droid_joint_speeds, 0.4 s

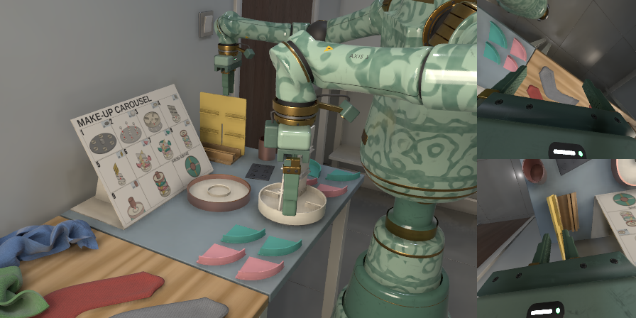R joints 59 46 -43 64 102 -120 66, 528 -447 1008, -1 0 -100, 32 95 -1, 24. L joints 121 87 -122 125 121 -103 69, 328 400 1082, -1 -1 -100, 0 100 -1, 110. Torso joints 430. Base. Camera 353 1115 1440, 8 -91 -40, -99 -10 3

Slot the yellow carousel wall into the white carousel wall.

[-0.10, -0.05, 0.01, -0.08, -0.16, 0.20, -0.15, 0.78, 0.00, 0.00, 0.00, 0.00, 0.00, 0.00, 0.00, 0.00, 0.000, 0.000, 0.000, 0.000]
